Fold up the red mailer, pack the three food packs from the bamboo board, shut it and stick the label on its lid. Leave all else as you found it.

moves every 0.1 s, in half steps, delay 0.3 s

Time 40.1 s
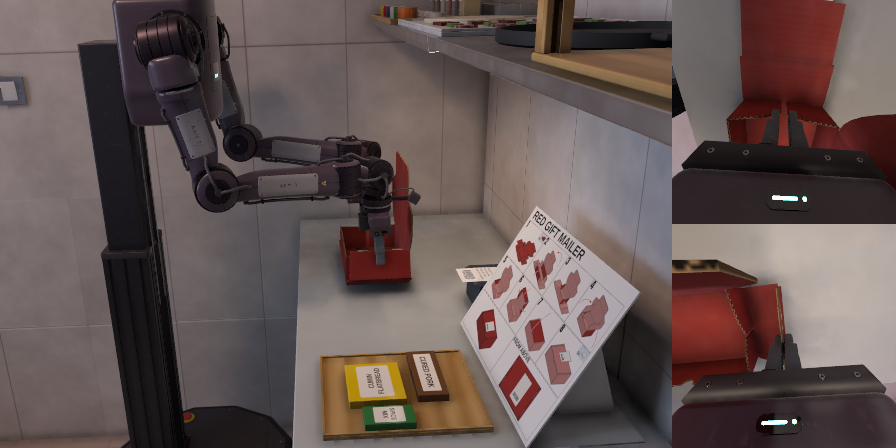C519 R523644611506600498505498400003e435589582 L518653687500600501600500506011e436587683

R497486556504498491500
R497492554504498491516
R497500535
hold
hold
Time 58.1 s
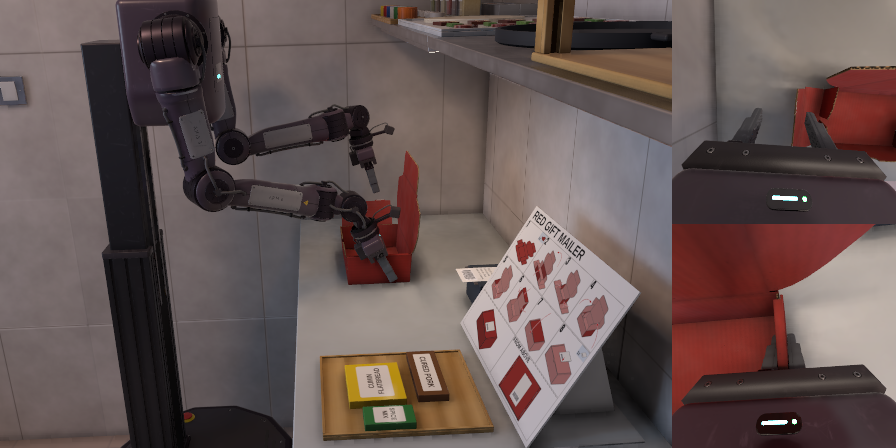C519 R532664627547588502505500400010e430591587 L526631715526597500505498400062e427590689

L503498514499500494500e505500505
L500498510e505498505
L495498505497502496500e505498505
L491500504497502495500e504500507
L486502503495502497500e504500507
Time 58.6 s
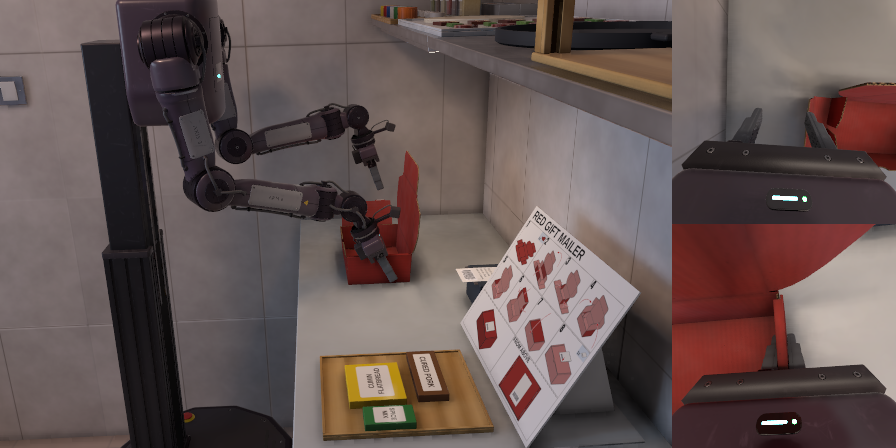C519 R532664627547588502505500400010e430591587 L529631721531595500505499400062e427590690

L486502501495502497500e505500505
L484502499495502497500e503500505
L481502498496502499500e504500507
L481502498496502499500e506498507
L481502498496502501500e505498505
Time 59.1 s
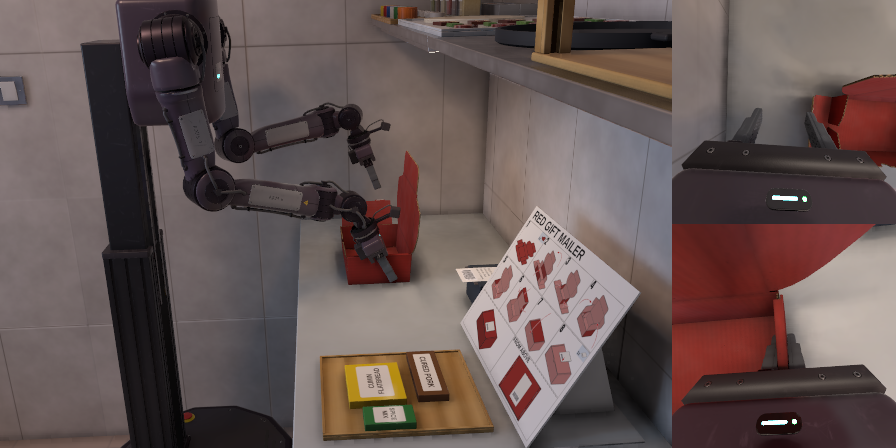C519 R532664627547588502505500400010e430591587 L527631722534594497504496400062e427590691

L481502498496500501500e505498503
L485502497496500501500e505500505
L489502496e505500505
L491498498498500500500e505498503
Le502498502
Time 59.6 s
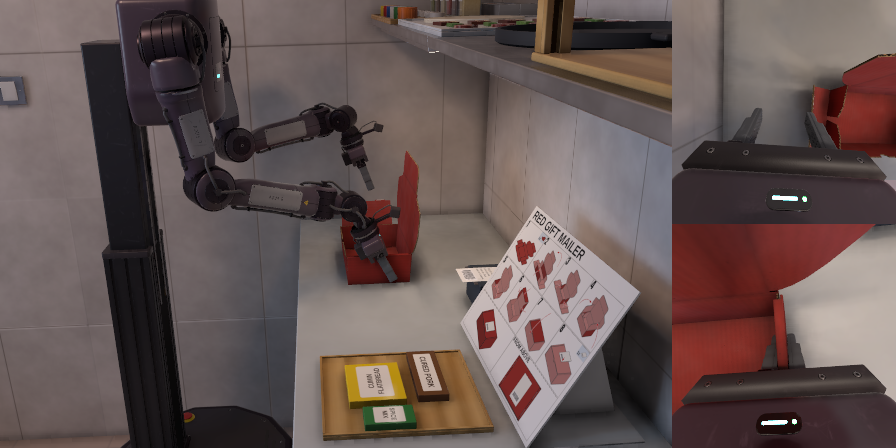C519 R532664627547588502505500400010e430590587 L522632722535594493503492400062e427590692

L498498498
hold
hold
hold
hold
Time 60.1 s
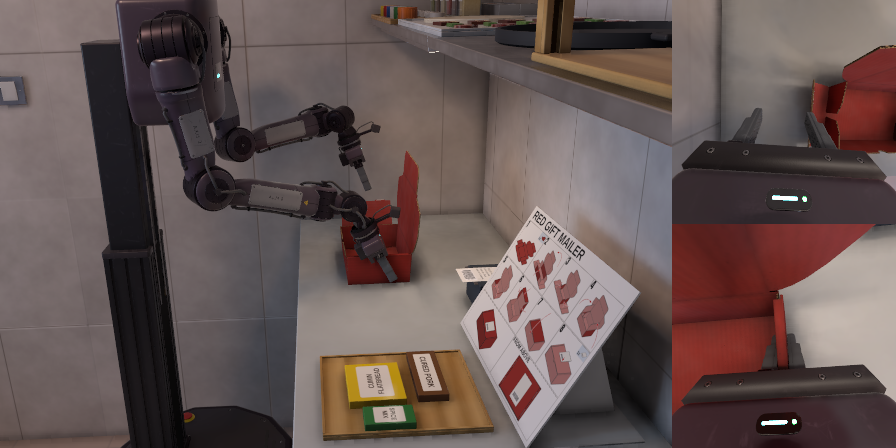C519 R532664627547588502505500400010e430590587 L520632722534594492503490401062e428590692

hold
L495496497
L495494495
L495496497
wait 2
R498510498501500496500 L506536499495504495500
R498516498501500494500 L511568496490508490500
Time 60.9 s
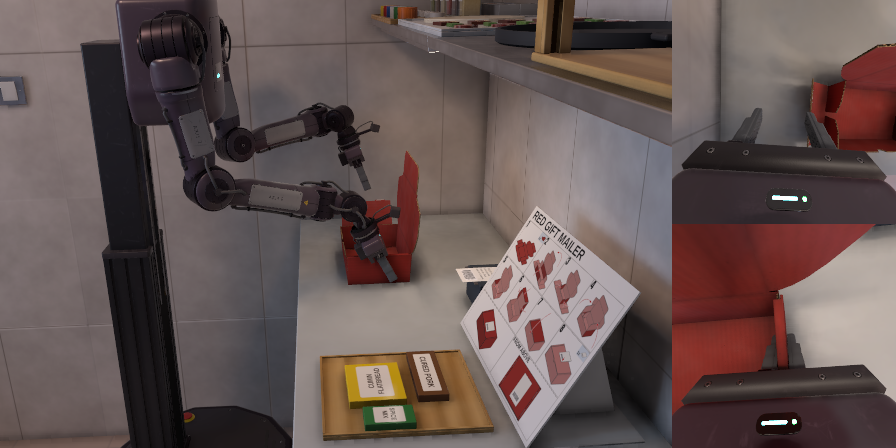C519 R532664627547588502505500400010e430590587 L520632721534594492503490401062e428590691

R498524498500500492500 L509556476488506490500
R495530497500500492500 L512524447488506490500
R495532497 L517500431488506492500
L518488429488504492500
L519490433490504492500
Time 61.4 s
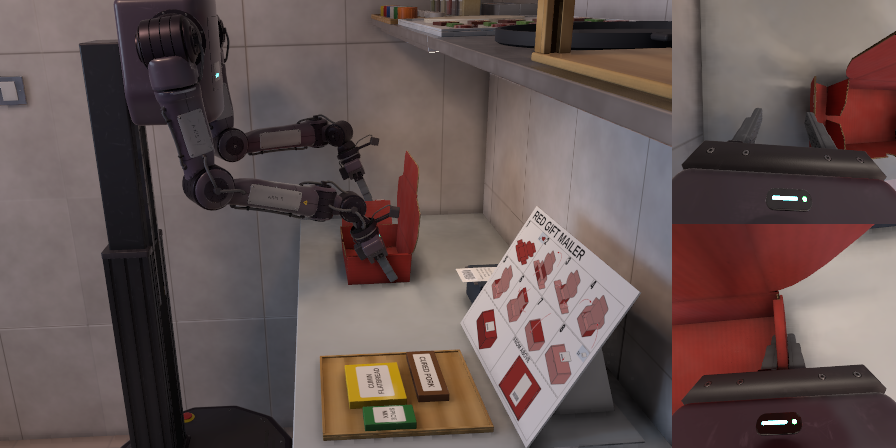C519 R533664627548588502505500400010e430590587 L522642716540590482497481402061e422591697

L517500433492506489500
L517510431492506489500
L515520434492504491500
L514530438497502495500
L515536442501500496497
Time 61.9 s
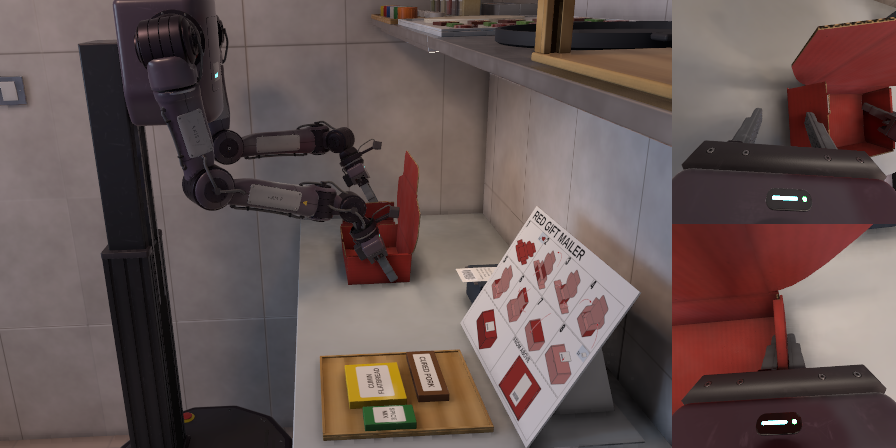C519 R533664627548588502505500400010e430590587 L526642697547584471490473404062e420591691

L515544452508494498500
L511552463518488500500
L506556478527484501496
L499558494531482502491
L495548513529484502500
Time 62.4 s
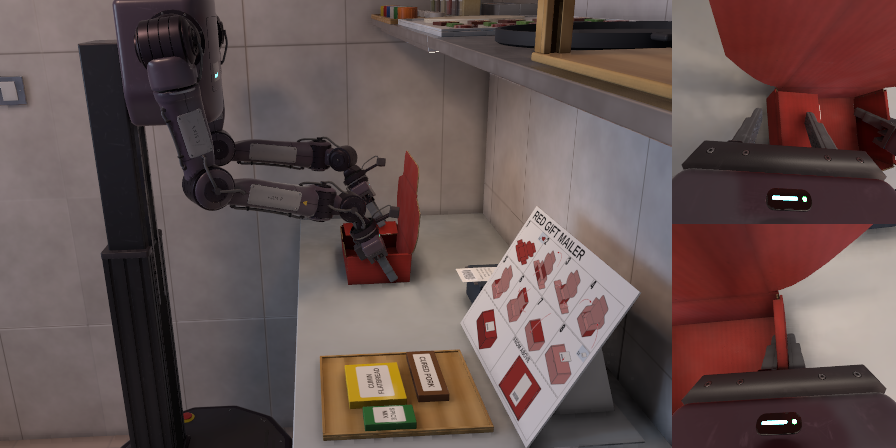C519 R533664627548588502505500400010e430590587 L530652682550584476492477403059e416592691

L495534526525486501500
L498518521514492499500
hold
L499504504502498502500
L499504504502498502460
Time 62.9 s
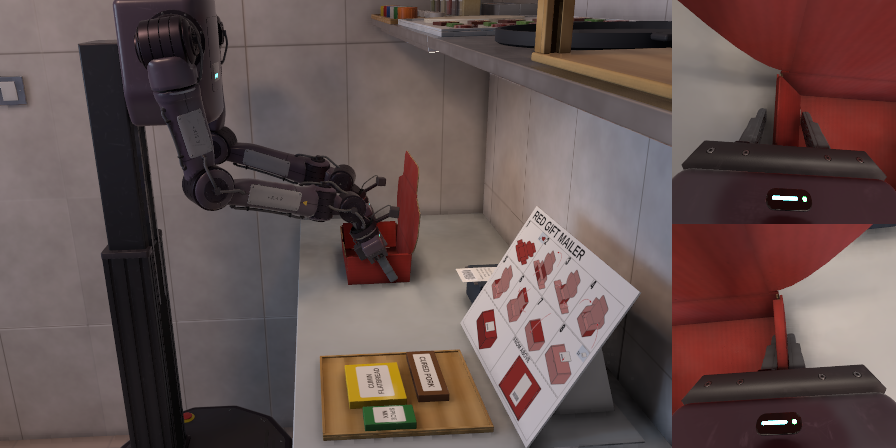C519 R533664627548587502505500400010e430590587 L529663684550586501504499400050e416591697

L500504502500500500460
L500504502500500500460
L500504502500500500500
hold
hold
hold
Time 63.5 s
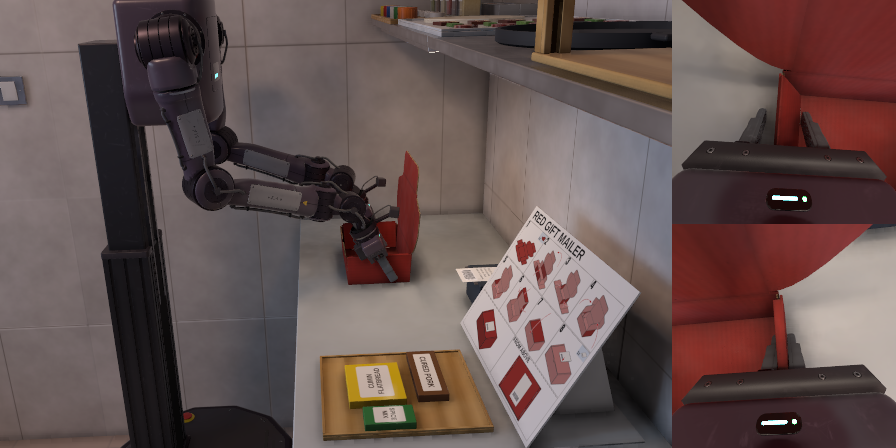C519 R533664627548587502505500400010e430590587 L529663685550587503505500400050e416591698

R495532497501500494500 L501502506500500500464
hold
hold
hold
hold
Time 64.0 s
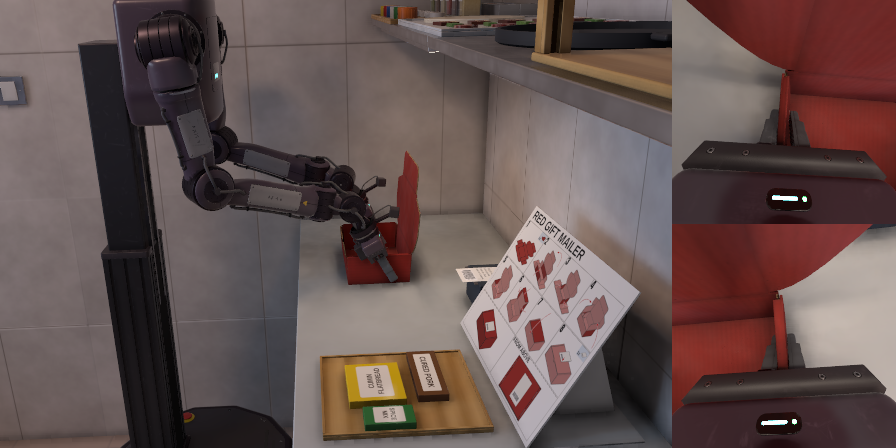C519 R533664627548587502505500400010e430590587 L529663685550587502505500400015e416591698

R493532497 L500502492500500500500
hold
hold
hold
hold
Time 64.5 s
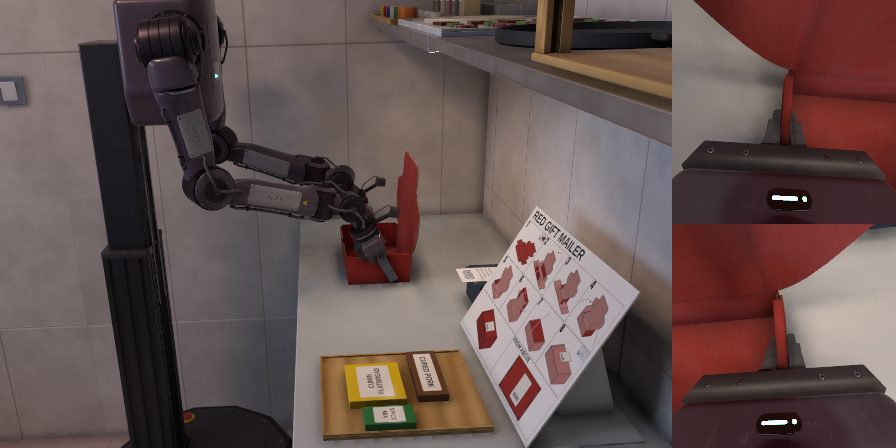C519 R533664627548587502505500400010e430590587 L529663686550587503506500400009e416591698

hold
hold
hold
R495534497 L502508491500502500507
L502514491
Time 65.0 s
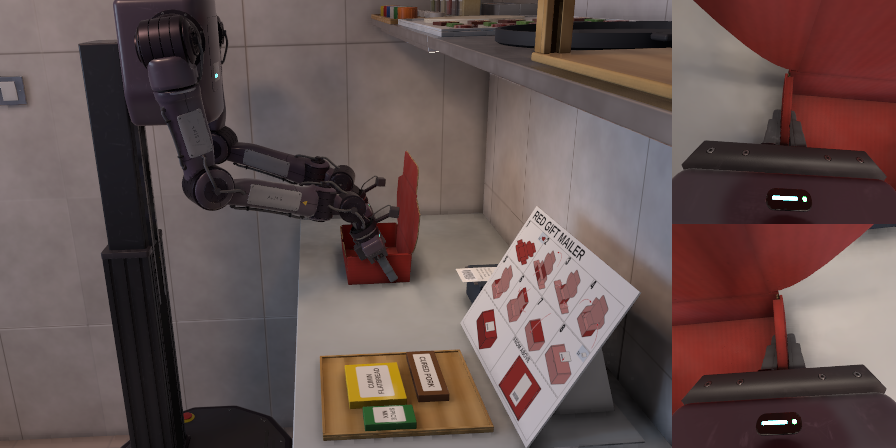C519 R533664627548587502505500400010e430590587 L529663686550587503506501400008e416591698

R495536497 L503520493
L501526494
R495538497 L501530494498502500507
R495540497 L501534494
L501538496
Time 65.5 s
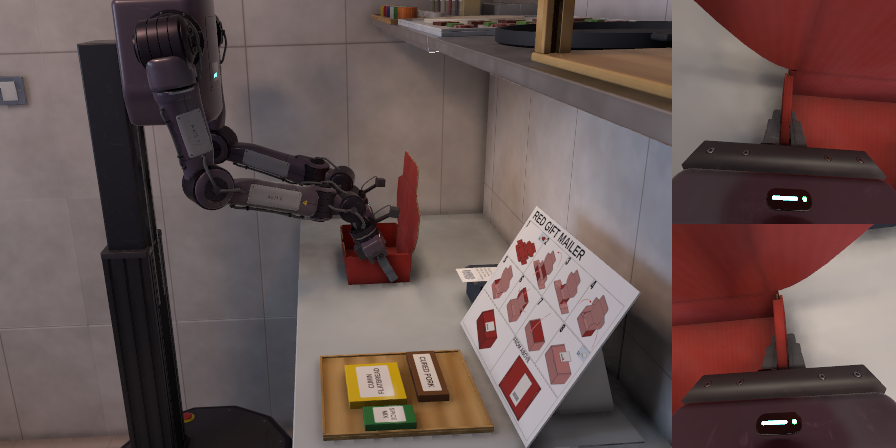C519 R533664627548587502505500400010e431590587 L529663686551586504506501400009e416591698

R495542497 L501542496
L501540496
hold
hold
R493538495 L501534496
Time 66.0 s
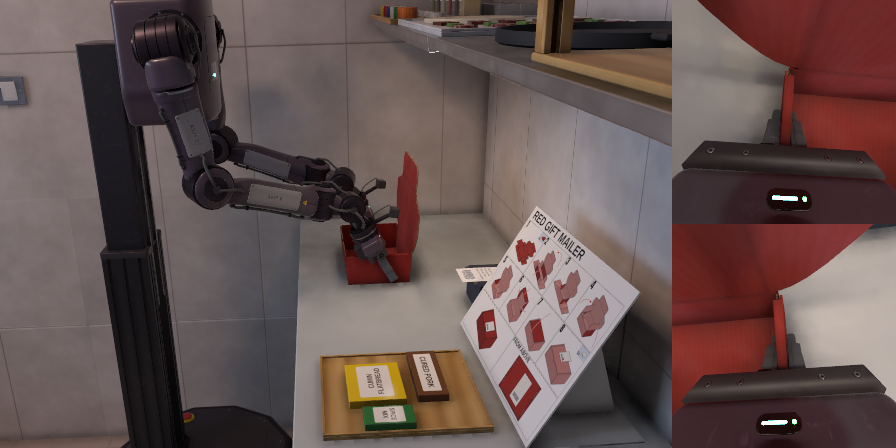C519 R533664627548587503505500400010e431590588 L529665686550587503506501400010e418591698

R493520495 L501516496
R494502493 L501498494
R494498473 L501492473
R494498450 L500492449
R492500438501498494500 L494494438
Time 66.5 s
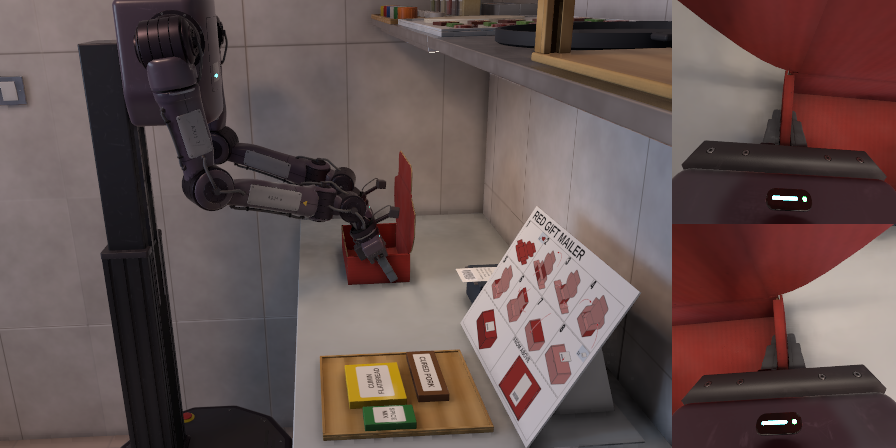C519 R532664627548588502505500400010e429591586 L529665686549587503505500400010e416592698

R493502444501498496520 L494496442500500498520
R495504466 L499498465
L502500489
hold
R500504502
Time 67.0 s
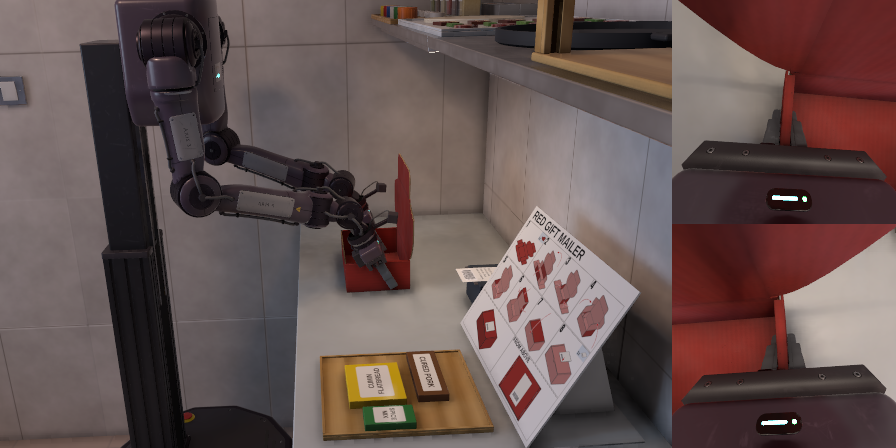C519 R531664614550587503505500400010e424591580 L528664673550587502505500400016e417592694

L496502501
hold
hold
hold
R484464499500500510500 L485456499501500496500
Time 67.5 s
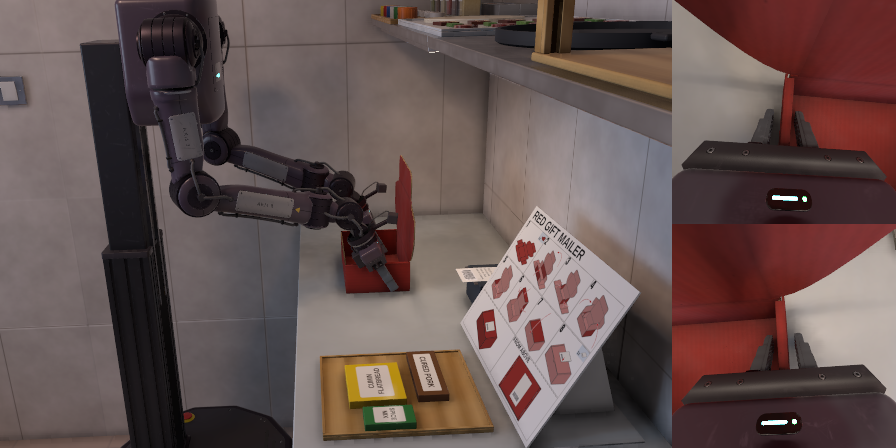C519 R532664615550586503505500400030e424591580 L528664673550587502505500400030e417591694

R469424496498502521508 L471414498500500492506
R466412493500506520500 L468408502496498491500
R466428484503512516529 L472422512492496489520
R476454470504520509500 L480440524484492489500
R482476459505528503538 L486458533477486488528
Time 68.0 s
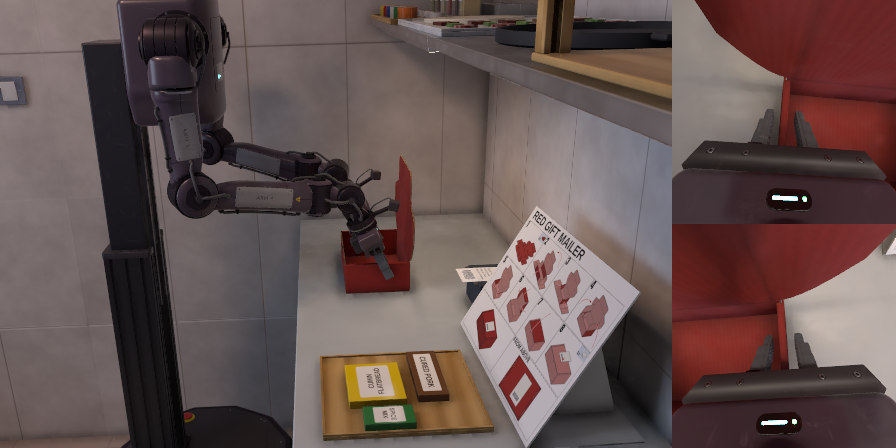C519 R527651614540592501503500400032e422592578 L524650673554584501505498400030e409591698

R484490452506532499500 L490470541475482487500
R485498448505534497530 L491472545473482485518
R485502444505536497500 L489474547470482484500
R487500437508536498512 L489474545470482484513
R487502427506536501500 L497472537471484486500
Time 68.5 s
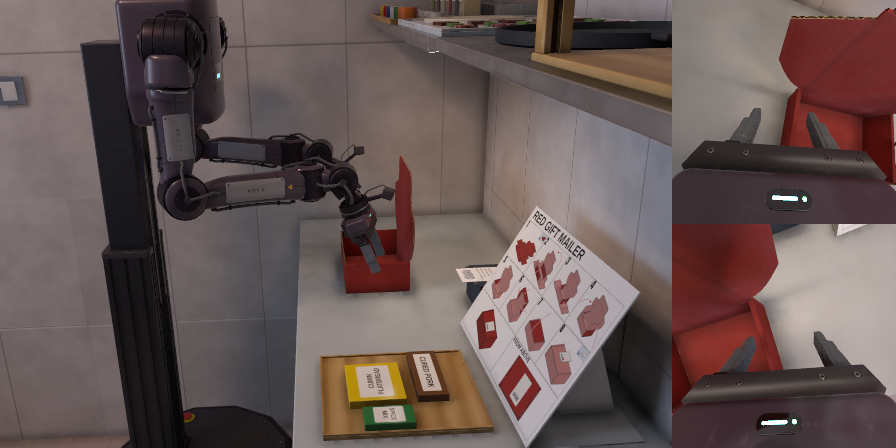C519 R521645602537593496477505403099e417592575 L520638683564576492517476404079e395589691

R490504418507536505500 L508466529469484488500
R492506410508534509500 L524460516467486488500
R491506406508534509500 L535454503467488486500
R493504404508534509500 L542450496467488486500e538508494
R490504402508534511500 L545446491467490488503e535510513
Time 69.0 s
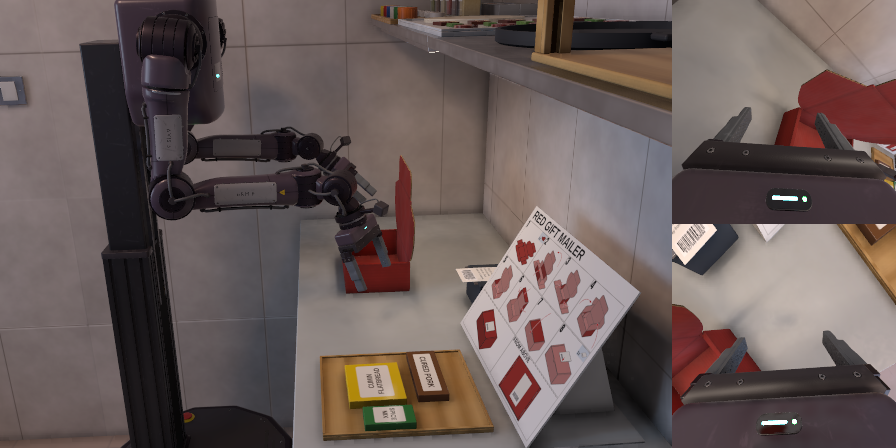C519 R519646584533594491448511416110e412591577 L521630692575565484526449418092e392588683

R490504402508534511500 L547444491467490488500e539508511
R490504402508536509500 L543448491469490488500
R490504402508536509500 L525468495480494492500
R490506402508534511500
R490504402508534511500
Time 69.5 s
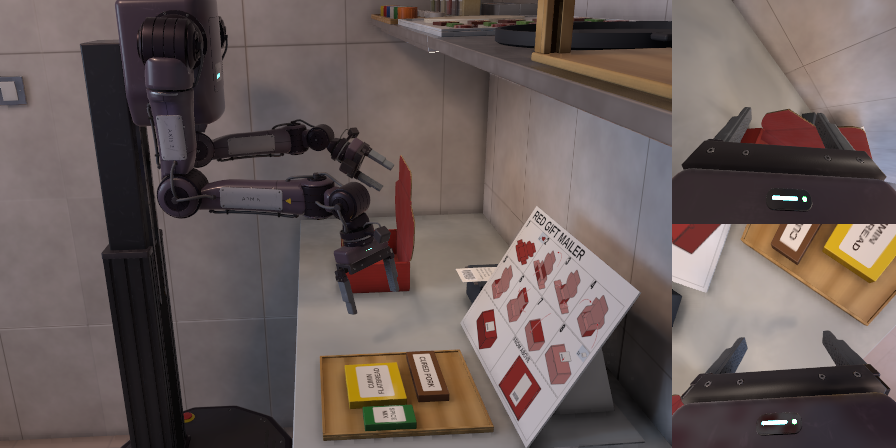C519 R517647554520598491420511441110e420592581 L535614690584547473525421444095e404590681

R491502404508534509500
R491502404506534509500
R491504404506534511500
R493504404508534511500
R492502410508532509500
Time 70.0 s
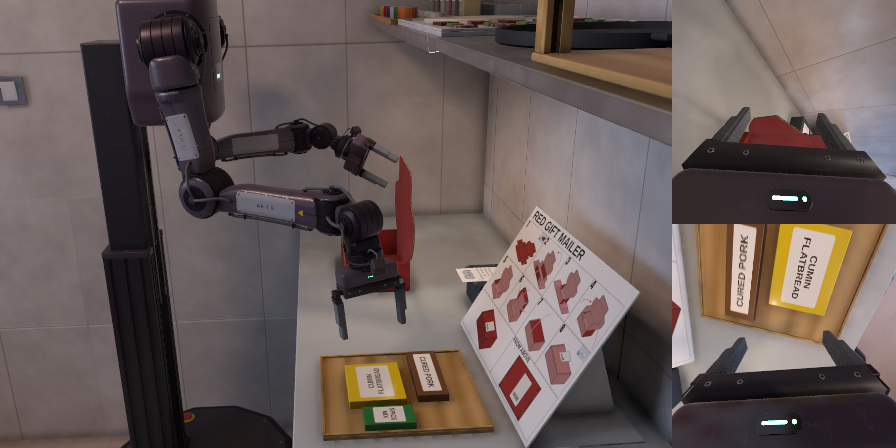C519 R515649529509599494405506469110e431591577 L536613689585545473525420446095e405590681

R493500446505520505500
R495498485
hold
hold
hold
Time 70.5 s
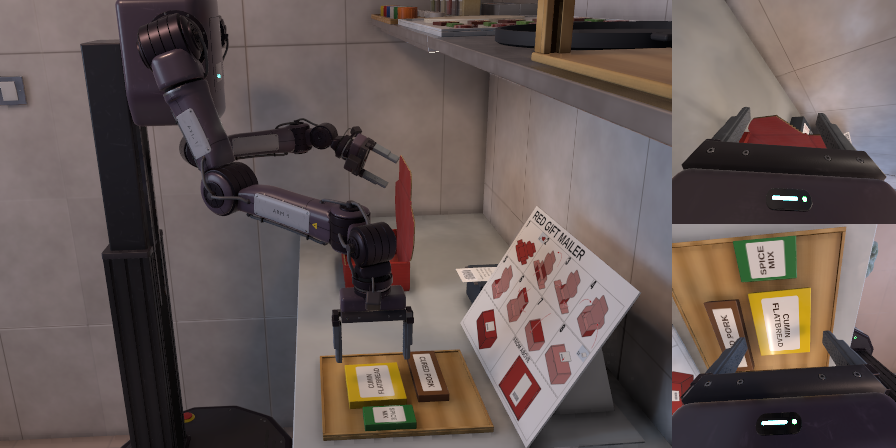C519 R514650508500600500400500494110e445585564 L536613689585545473525420446095e405590681

hold
L500500500
R498496498 L498500502
R496496501
hold
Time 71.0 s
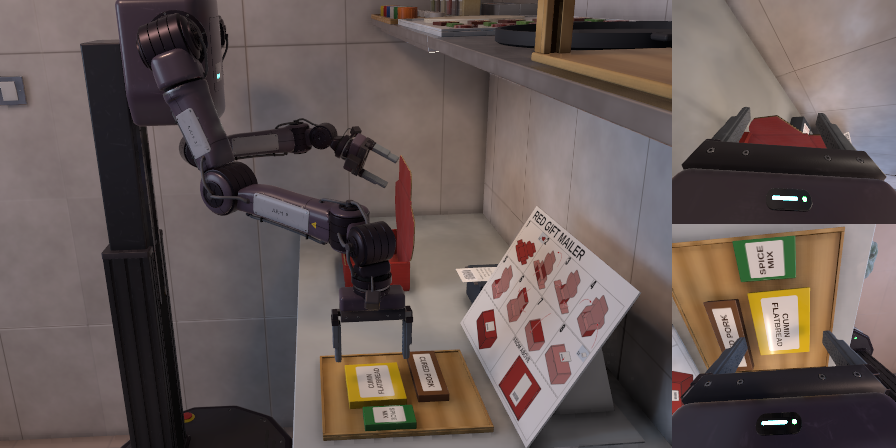C519 R513650508500600499400500494110e445585564 L536613689585545473525420446095e405590681

hold
hold
R501532496
R503564493
R502562498
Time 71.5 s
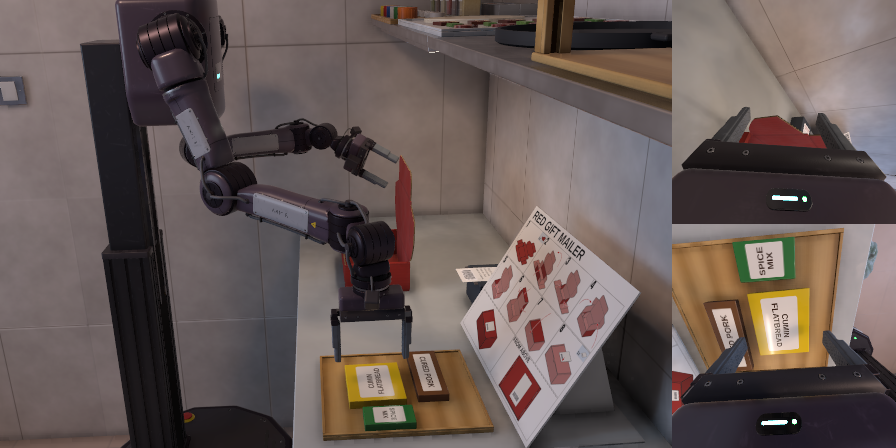C519 R513650508500600499400500494110e444585564 L536613690585545473525420446095e405590681

R500544500
R496522503
R496504503
hold
R498498502500500500483
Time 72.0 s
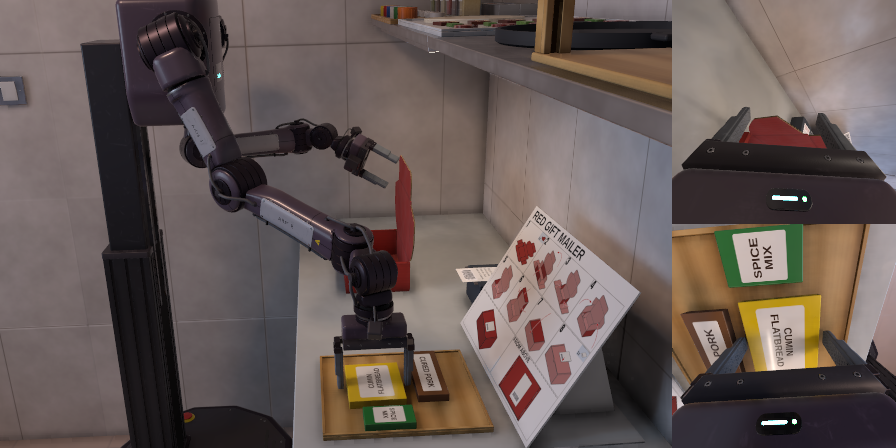C519 R514664507500600500400500494110e449583564 L536613689585545473525420446095e405591681

hold
hold
hold
hold
hold
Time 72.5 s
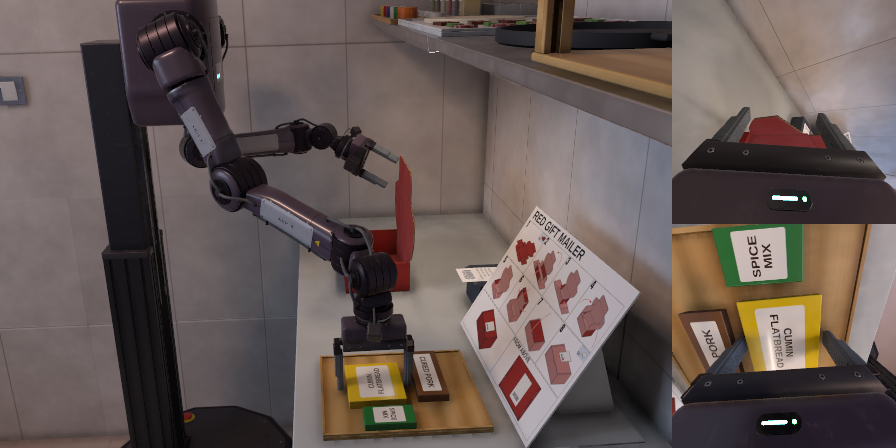C519 R514664507500600500400500494107e449583564 L536613690585545473525420446095e405590681

R496490501
R496456501
R498424502
R499440504
hold
hold
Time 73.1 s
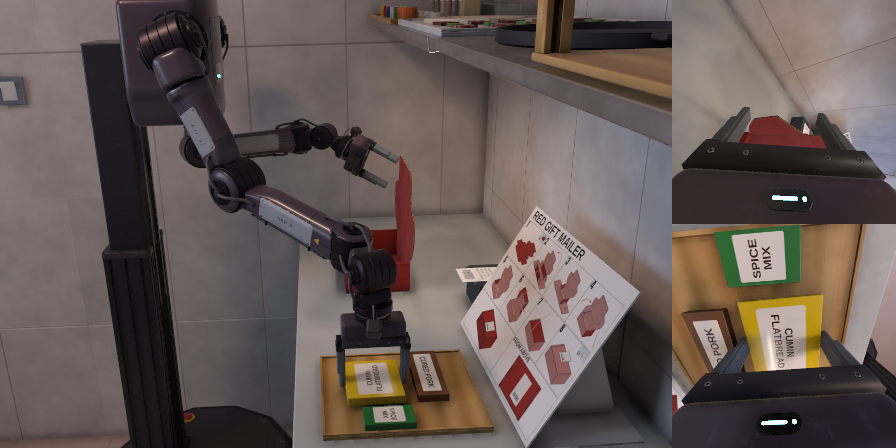C519 R514658507500600499400500494100e447584564 L536613689585545473525420446095e405590681

hold
hold
hold
R496494501
R496494501
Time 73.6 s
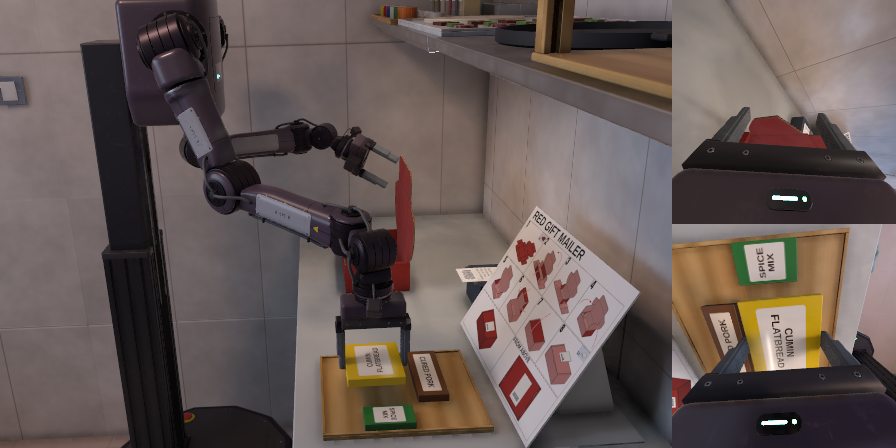C519 R514653507500600500400500494100e446584564 L536613689585545473525420446095e405591681

hold
R498496502
hold
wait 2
Re491504498
hold
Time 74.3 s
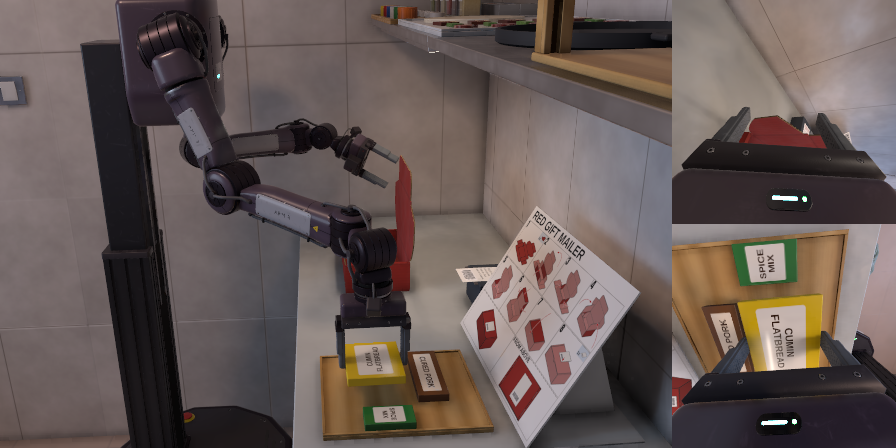C519 R514652507500600500400500494100e446584564 L536613690585545473525420446095e405590681

Re489502496
R498494511500498498500
R500490543497484496500 L498500502
R503486577497470495500
R504484591497464495500
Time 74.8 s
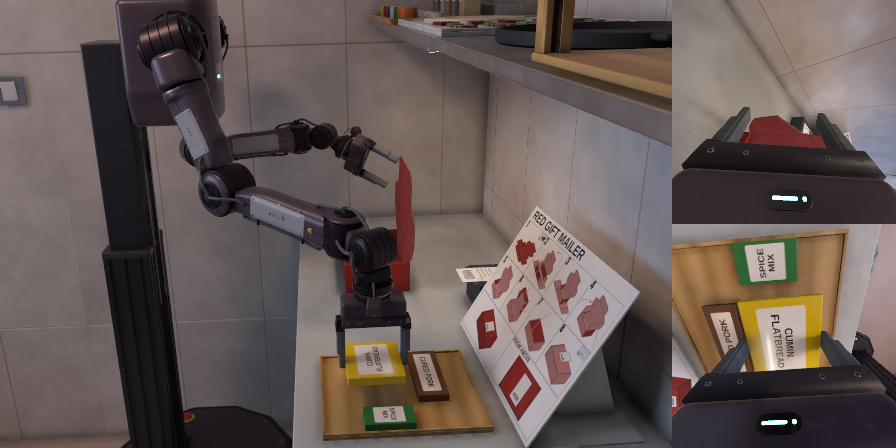C519 R514652507500600499400500493100e444585563 L536613690585545473525420446095e405591681

R504484591497464495500
R504484589497464495500
R505486587497464495500
R505486587497464495500
R504486589499462494500
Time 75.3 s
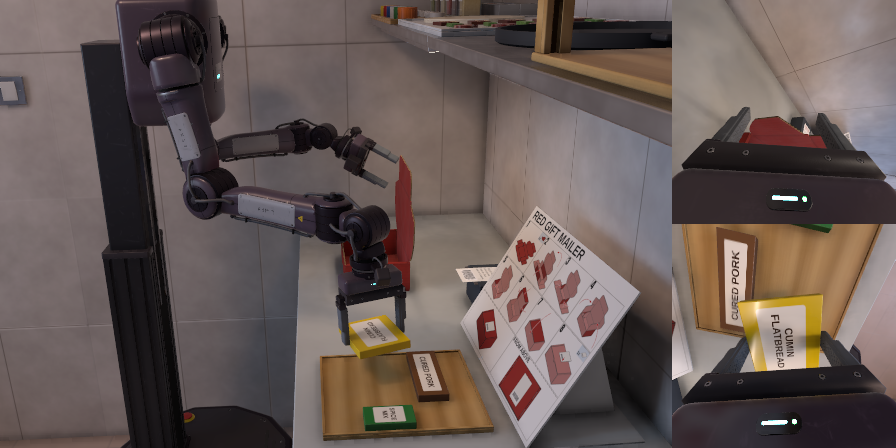C519 R515649531506600497408504461100e431590574 L536614690585545473525420446095e405591681

R504484589499464494500
R506484589497464495500
R506484589497464495500
R505486587497464495500
R505486587497464495500
